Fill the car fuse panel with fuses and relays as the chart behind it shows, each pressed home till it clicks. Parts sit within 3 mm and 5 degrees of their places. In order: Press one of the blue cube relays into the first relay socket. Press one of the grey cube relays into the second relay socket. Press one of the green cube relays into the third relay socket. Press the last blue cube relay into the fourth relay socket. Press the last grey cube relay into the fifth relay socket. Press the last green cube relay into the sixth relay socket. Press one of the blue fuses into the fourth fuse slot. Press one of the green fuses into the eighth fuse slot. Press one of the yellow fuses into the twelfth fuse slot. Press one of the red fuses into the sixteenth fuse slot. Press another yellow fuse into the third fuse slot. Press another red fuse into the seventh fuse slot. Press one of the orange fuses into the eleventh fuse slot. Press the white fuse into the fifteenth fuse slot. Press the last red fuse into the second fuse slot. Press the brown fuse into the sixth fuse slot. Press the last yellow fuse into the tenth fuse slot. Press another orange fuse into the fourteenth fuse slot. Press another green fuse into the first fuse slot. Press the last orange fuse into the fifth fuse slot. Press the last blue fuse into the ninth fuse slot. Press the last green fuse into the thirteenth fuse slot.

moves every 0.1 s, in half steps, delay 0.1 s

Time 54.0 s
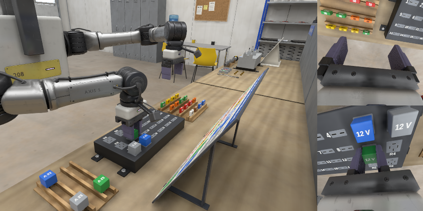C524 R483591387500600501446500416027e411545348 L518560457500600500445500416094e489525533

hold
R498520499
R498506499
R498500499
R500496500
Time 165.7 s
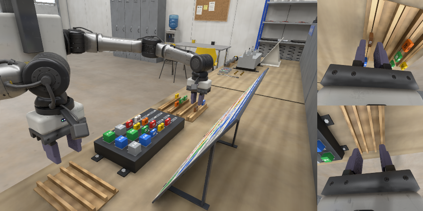C524 R451574340500600500445500416040e373537318 L548590455500600500416500554022e493537516

L500502500
L499512502500498500500
L501526503
L501536503502498501500
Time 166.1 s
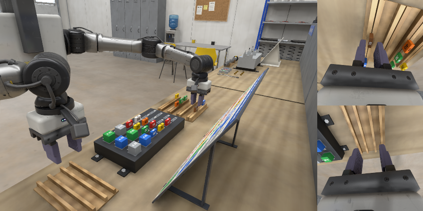C524 R451574340500600500445500416040e373537318 L548593455500600500416500554022e493538516

L500538500
L498524499
L500508500
hold
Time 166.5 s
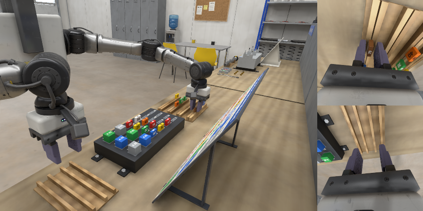C524 R451574340500600500445500416040e373537318 L548598456500600501415499553022e493541515

L500500500
L498500499498500499478
hold
L500500500500500500500
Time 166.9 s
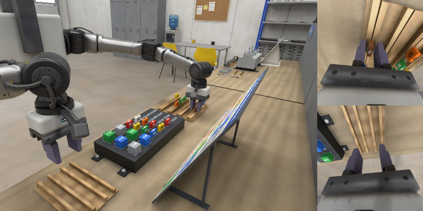C524 R451574340500600500445500416040e373537318 L548598455500600500415500553022e493541515

hold
hold
hold
hold
hold
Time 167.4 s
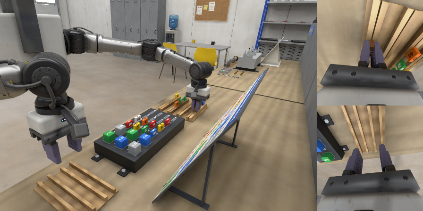C524 R451574340500600500445500416040e373537318 L548598455500600500415500553008e493541515

L498478499
L494454494
L473444476
L449450453
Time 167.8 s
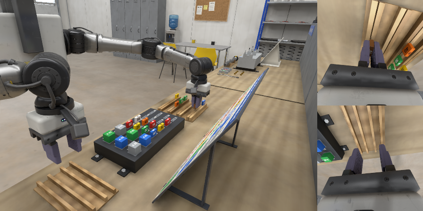C524 R451574340500600500445500416040e373537318 L546590453500600500415500553008e493538516

L433466438e503482488
L425482431e503486481
L422492429e504494472
L422496429500502500500e502498471
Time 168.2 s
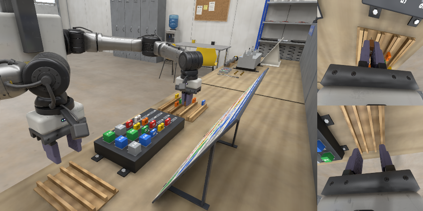C524 R451574340500600500445500416040e373537318 L528585437501600500415500553008e494535512

L421500431
L422500429
L425502431
L433504438
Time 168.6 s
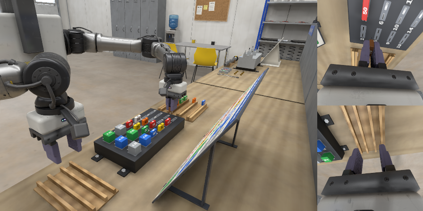C524 R451574340500600500445500416040e373537318 L513585423501600500416501554008e495536503

L451512455
L471518472
L486514489
hold
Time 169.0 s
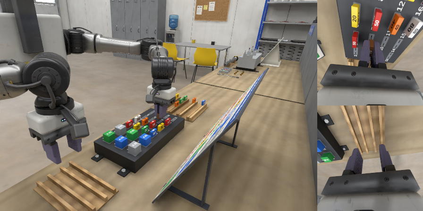C524 R451574340500600500445500416040e373537318 L506588416501600500416500554008e494538497

L502500501
hold
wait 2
L500502500
L500504500
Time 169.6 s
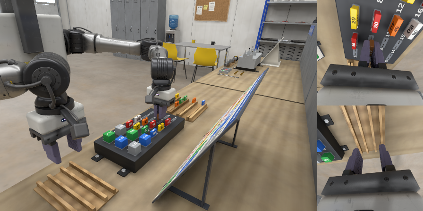C524 R451574340500600500445500416040e373537318 L506588416501600500416500554008e494538497

L500506500e500498500
L500510500e500498500
L500512500
L500514500
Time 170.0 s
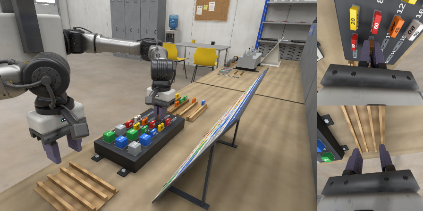C524 R451574340500600500445500416040e373537318 L506589417501600500416500554008e494538497

L499514497
hold
hold
L498516499
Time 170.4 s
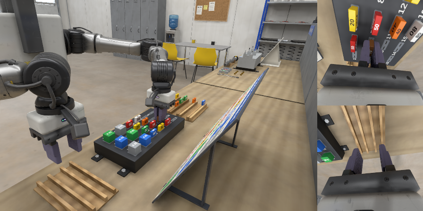C524 R451574340500600500445500416040e373537318 L506590417500600501416500554008e494538497

L498526499
L498532499
L498536499
L498530499500500500500
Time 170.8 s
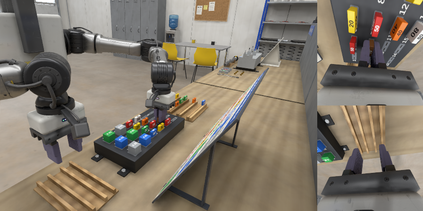C524 R452574340500600500445500416040e373537318 L506592417500600500416500554008e494539497

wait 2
L498518499
L498506499
L498500499
L499498497
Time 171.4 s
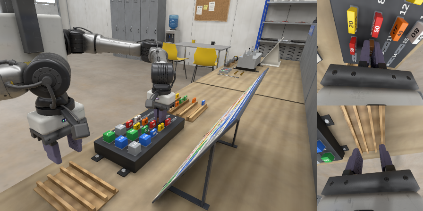C524 R451574340500600500445500416040e373537318 L506592417500600500416500554008e494540497

hold
L499496497
hold
hold
L499496497500500500514
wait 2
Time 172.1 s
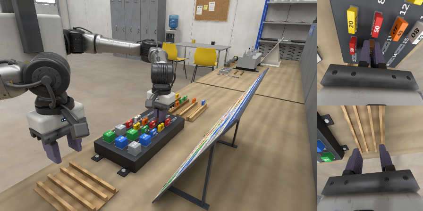C524 R451574340500600500445500416040e373537318 L506592417500600500416500554009e494540497

hold
hold
hold
hold
hold
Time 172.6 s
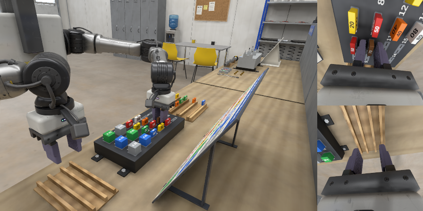C524 R451574340500600500445500416040e373537318 L506591416500600500416500554022e494539497

L501480506
L505462518
L516464550
L526480583e500486578
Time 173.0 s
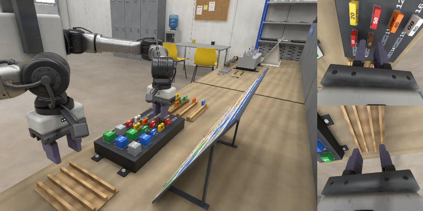C524 R451574340500600500445500416040e373537318 L508585424500600500416500554022e494537502

L530492598e496488588
L531498600e490492593
L531500600e486498589
L531500600e481496590
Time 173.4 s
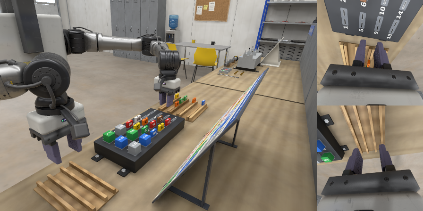C524 R451574340500600500445500416040e373537318 L514584443500600500416500554022e492535522

L531502600
L531502600
L530500602
L530500602
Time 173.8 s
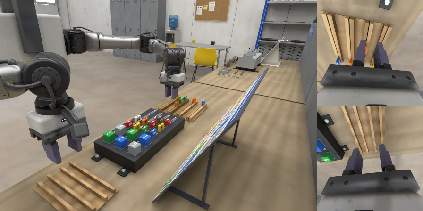C524 R451574340500600500445500416040e373537318 L520585465500600500416500554022e487535539

L533500601
L532502599
L530510595
L526518585
